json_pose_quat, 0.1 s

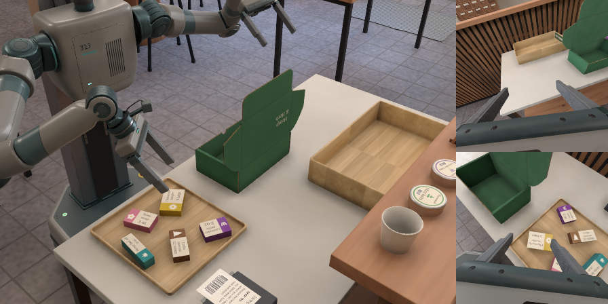R 656 -136 93, 33 40 -86, 72 -70 -4, 101. L 422 531 208, 82 0 -57, -5 -100 -7, 128. Base. Camera 1516 -673 927, -60 53 -61, 66 75 -1
{"right": {"position": [0.656, -0.136, 0.093], "rotation": [0.123, -0.890, -0.369, -0.238], "gripper": 0.101}, "left": {"position": [0.422, 0.531, 0.208], "rotation": [0.020, -0.885, 0.038, -0.463], "gripper": 0.128}, "base": [0.000, 0.000, 0.000]}

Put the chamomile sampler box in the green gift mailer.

{"right": {"position": [0.681, -0.154, 0.076], "rotation": [0.094, -0.896, -0.372, -0.221]}, "left": {"rotation": [0.020, -0.885, 0.039, -0.463]}}
